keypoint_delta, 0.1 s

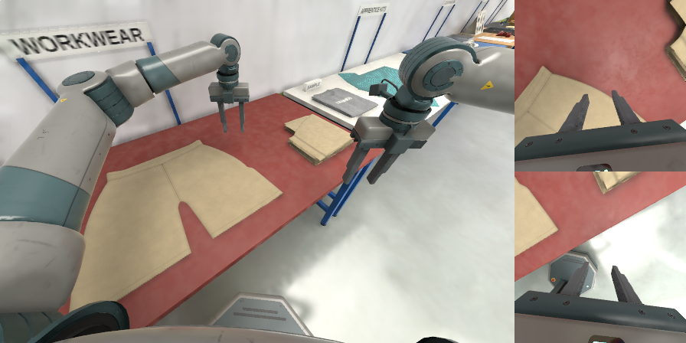R 270 344 296, 0 100 0, 100 0 -1, 55. L -93 382 586, 0 100 0, 100 0 -2, 55. Base. Head 5 47. Camera 521, 0 73 68, 100 0 0

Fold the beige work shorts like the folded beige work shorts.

R453506514495500495504500509 L457503510503500507495500494 B500500500
